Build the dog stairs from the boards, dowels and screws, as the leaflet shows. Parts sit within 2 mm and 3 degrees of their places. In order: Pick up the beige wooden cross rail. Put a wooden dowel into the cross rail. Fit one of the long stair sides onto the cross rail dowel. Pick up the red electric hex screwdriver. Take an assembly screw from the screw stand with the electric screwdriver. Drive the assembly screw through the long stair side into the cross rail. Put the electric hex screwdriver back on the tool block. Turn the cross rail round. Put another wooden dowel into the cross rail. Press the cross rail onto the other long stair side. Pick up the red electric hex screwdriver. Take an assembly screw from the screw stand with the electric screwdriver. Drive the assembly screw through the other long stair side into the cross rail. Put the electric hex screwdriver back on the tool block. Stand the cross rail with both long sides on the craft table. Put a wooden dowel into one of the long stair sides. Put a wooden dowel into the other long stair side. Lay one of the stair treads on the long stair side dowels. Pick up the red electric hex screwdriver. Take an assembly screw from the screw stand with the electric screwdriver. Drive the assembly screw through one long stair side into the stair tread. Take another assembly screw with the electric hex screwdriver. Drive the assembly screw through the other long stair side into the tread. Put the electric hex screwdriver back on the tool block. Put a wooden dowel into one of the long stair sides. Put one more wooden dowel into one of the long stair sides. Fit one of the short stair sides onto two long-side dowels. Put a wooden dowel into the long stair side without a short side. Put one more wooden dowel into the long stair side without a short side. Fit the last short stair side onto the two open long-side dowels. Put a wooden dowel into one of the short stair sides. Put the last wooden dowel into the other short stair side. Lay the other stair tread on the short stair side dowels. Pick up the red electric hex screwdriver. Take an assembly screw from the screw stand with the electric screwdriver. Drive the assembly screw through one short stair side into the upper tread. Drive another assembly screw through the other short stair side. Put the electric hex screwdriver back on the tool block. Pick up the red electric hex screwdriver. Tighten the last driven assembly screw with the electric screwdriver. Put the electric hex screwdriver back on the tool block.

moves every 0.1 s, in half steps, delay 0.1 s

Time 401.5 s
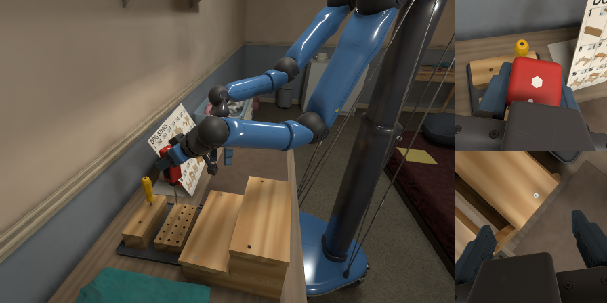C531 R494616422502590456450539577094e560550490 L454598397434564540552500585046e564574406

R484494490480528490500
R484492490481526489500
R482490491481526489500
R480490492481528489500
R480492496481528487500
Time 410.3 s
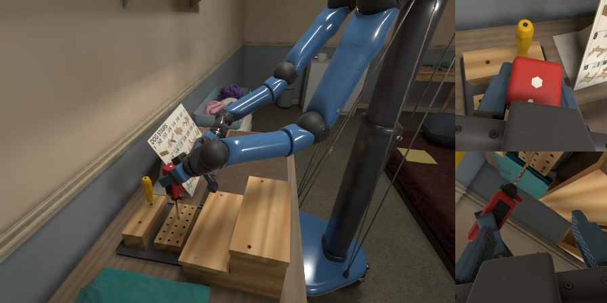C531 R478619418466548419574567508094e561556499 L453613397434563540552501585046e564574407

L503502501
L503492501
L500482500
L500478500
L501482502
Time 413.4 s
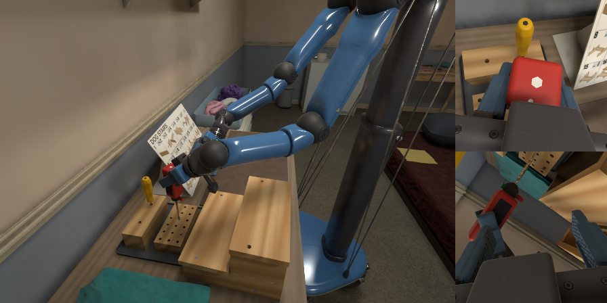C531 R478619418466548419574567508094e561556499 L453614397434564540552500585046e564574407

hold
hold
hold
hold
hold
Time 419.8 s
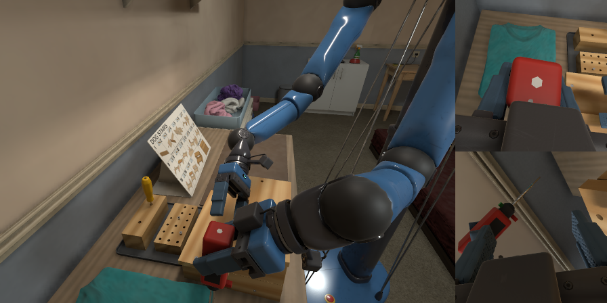C531 R500601340484541410543585531090e568555443 L491583309420558516524508597046e596572351

R484510536514482529460
R486512540514482529472 L500496504
R490514538514482529500
R491516537514482529500
R495518536514482529500 L502496504
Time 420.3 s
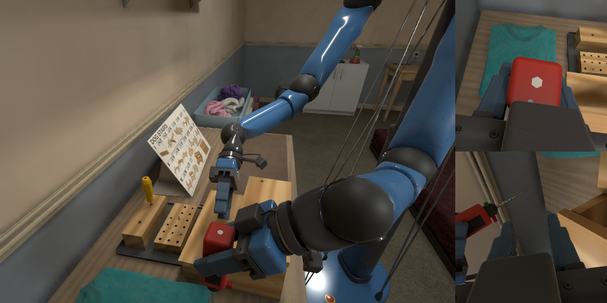C531 R497605350486549414511587547041e567556446 L491583309420558516524508597046e596572350

R495520536514480529500 L502492528500506500500
R493520537516480528500 L501486557502510499500
R495520540515480526500 L500480582502514499500
R496520542515480526500 L499474600502516499500
R496522542515480526500 L503472603502518499500
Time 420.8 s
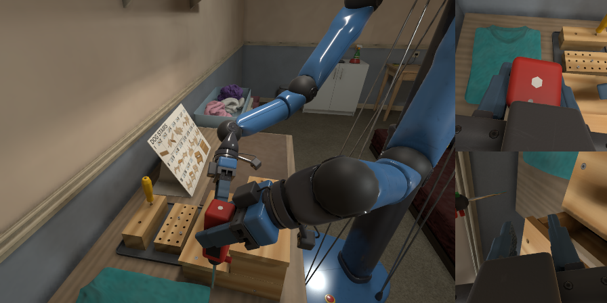C531 R495611360488557419478579558041e566558451 L491580322422558522532507595046e597573354

R498522541515478526500 L509472602502518499500
R498522541517478525500 L512470599502518499500
R497522539517478525500 L515472597502518499500
R498522541517478525500 L519472595500518500500
R497522544516478524500 L523472595499518498500
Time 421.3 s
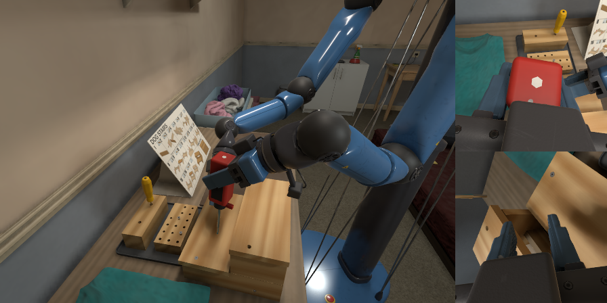C531 R494618372489567426445558560041e567561455 L494572353428559537548505587046e599576363

R497520546516476524500 L529470597499516498500
R497520546516476524500 L532472595500516500500
R497520546516476524500 L536474594502518499500
R497520544516476524500 L541474591501518497500
R497520544518476523500 L548478590501518497500
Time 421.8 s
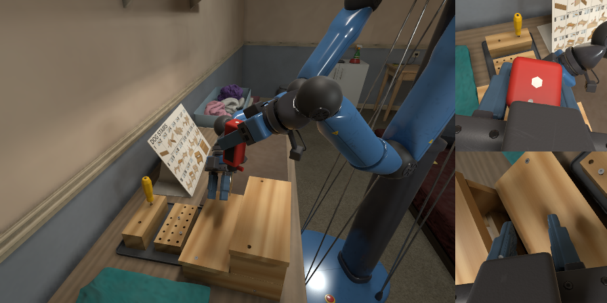C531 R493623383489574433423537553041e568563459 L502566376434560546560505580046e602577369

R496520546517476521500 L551480589501518497500
R496518546517474521500 L557482586500520496500
R496516546517474521500 L561486582500520496500
R497516548518474520500 L565490575500518496500
R497518544518476518500 L565498566499516494500
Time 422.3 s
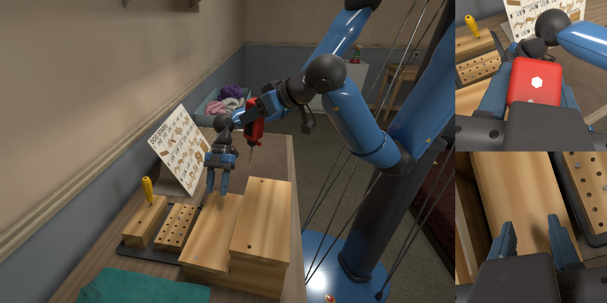C531 R491629396489581443407512536041e569565462 L517562400445562556573502568046e607579374

R498530532511482515500 L548514546500512496500
R499540521507488510500 L526528523501506497500
R500528509504494505500 L511522508
R501508502
R500500500
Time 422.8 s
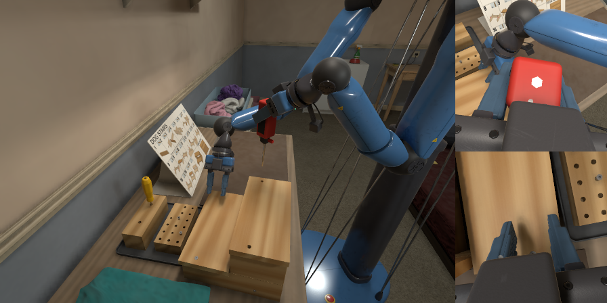C531 R491636403487585448403500524041e569565464 L526566408451564560578500563046e615581377

hold
R500502500 L502500499
R504516503 L505508496
R504530505500502500500 L505516493
R502532504 L505518496
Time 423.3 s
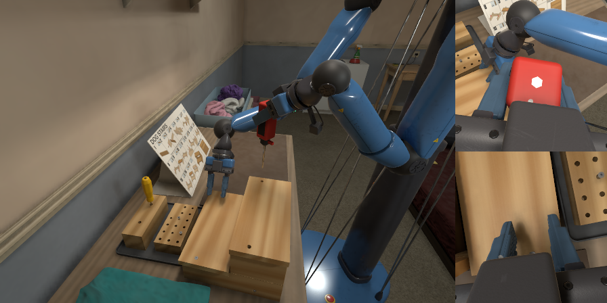C531 R491640403487585449403500525041e568564464 L526568407451564560578500563046e617581377

R501526502 L504516498
R501522502 L502516499
R503520501 L500516500
R503520501 L500518500
L497518499
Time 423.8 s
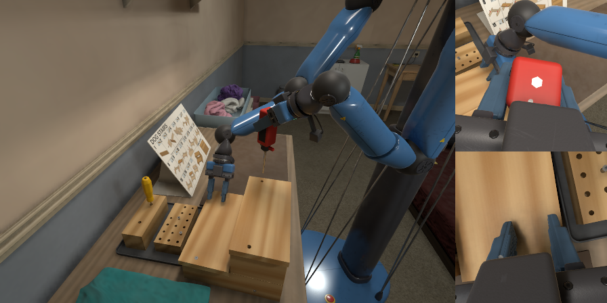C531 R491643403486584448403500525040e565562463 L527573408451564560578501563046e621581377

L495516498
L495514498
hold
L497502499
hold
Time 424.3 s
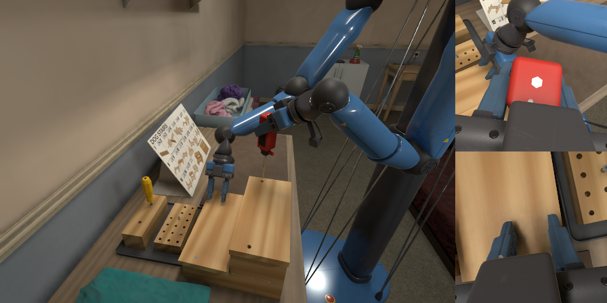C531 R491643403486584448403500525040e566562463 L527576407451563560578501563046e623581377

L495500498
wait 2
L493502499
L490502498
hold
L494500496
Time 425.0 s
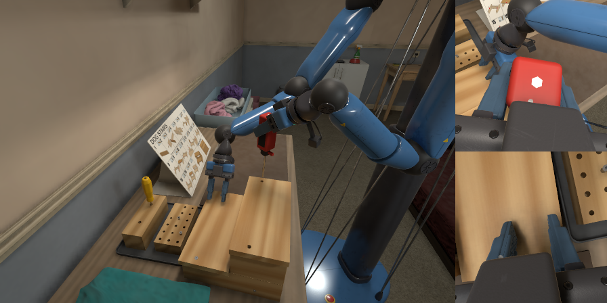C531 R491643403486584448403500525040e565562463 L527576407451564560578501563046e622581377

hold
hold
L496508500
L496514500
L495512498
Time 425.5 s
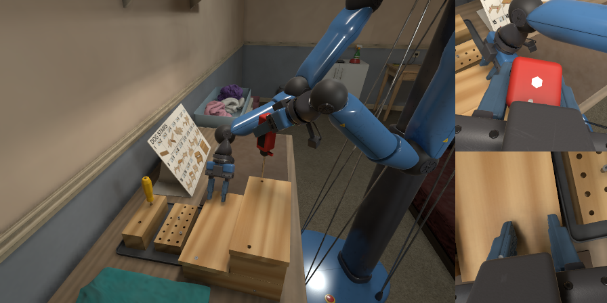C531 R491643403486584448403500525040e566562463 L526577407451564560578501563046e623581377

L495504498
hold
hold
L496484500
L496470500
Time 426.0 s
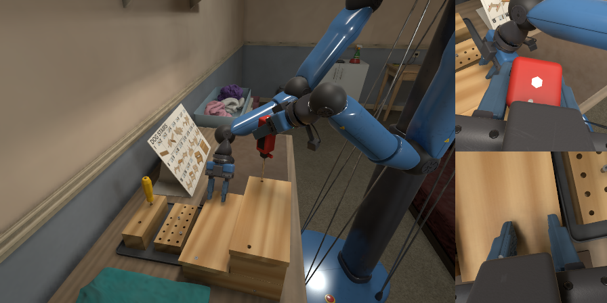C531 R491643403486584448403500525040e566562463 L526578407451564560578500563046e623581377

L495478498
L495492498
hold
hold
R503500501 L495486498
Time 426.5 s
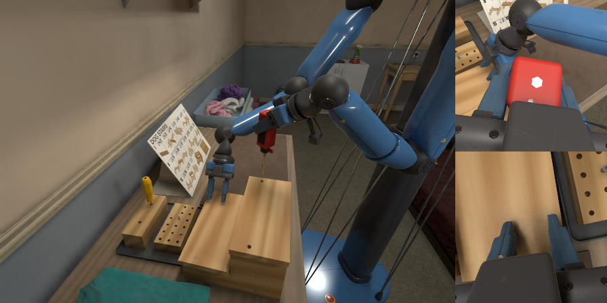C531 R491643403486584448403500525040e566562463 L526574407451564560578501563046e621581377

R503480501 L495474498
R502462499 L497480499
R503458501
R504472500 L505496502
hold
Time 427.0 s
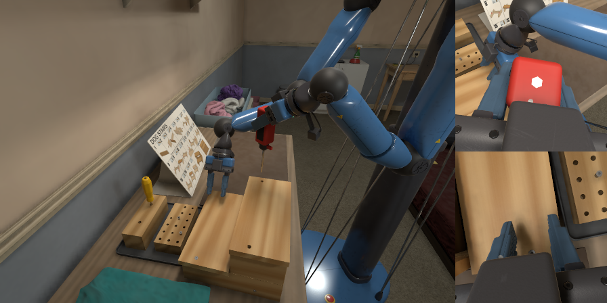C531 R491636403487585449403500525041e569566464 L525570407451564560578500563046e618581377

hold
hold
hold
hold
R500500500 L503498501
